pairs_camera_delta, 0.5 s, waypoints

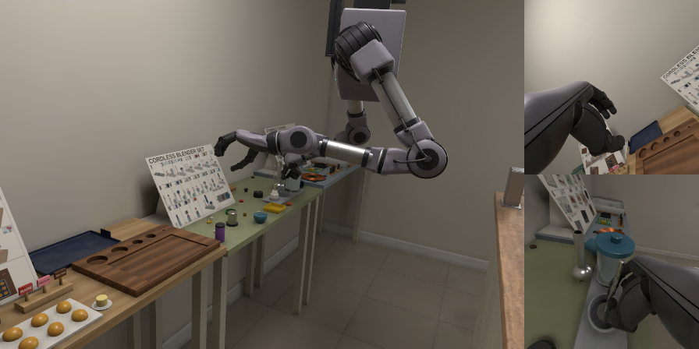R 116 26 1964, -39 80 45, 69 -7 72, 0, tips 14 36 108, 21 52 110, 5 45 63, -12 43 56, -28 40 51. L -97 -42 1107, -70 65 29, 65 75 -13, 40, tips 15 -19 124, 23 -74 125, 5 -75 125, -13 -75 122, -34 -75 109. Base. Camera 1393, 6 -97 -26

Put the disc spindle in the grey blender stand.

R: position x=+0 y=+0 z=+0 grip=+5 thumb thumb_x=+0 thumb_y=-5 thumb_z=+0 index index_x=+0 index_y=+5 index_z=+0 middle middle_x=+0 middle_y=+0 middle_z=+1 ring ring_x=+0 ring_y=+0 ring_z=+0 little little_x=+0 little_y=+0 little_z=+0 | L: position x=+0 y=+1 z=+0 grip=-1 thumb thumb_x=+0 thumb_y=+0 thumb_z=+0 index index_x=+0 index_y=+0 index_z=+0 middle middle_x=+0 middle_y=+1 middle_z=+0 ring ring_x=+0 ring_y=+0 ring_z=+0 little little_x=+0 little_y=+0 little_z=+0 | base forward=+0 left=+0 turn_left=+0.0
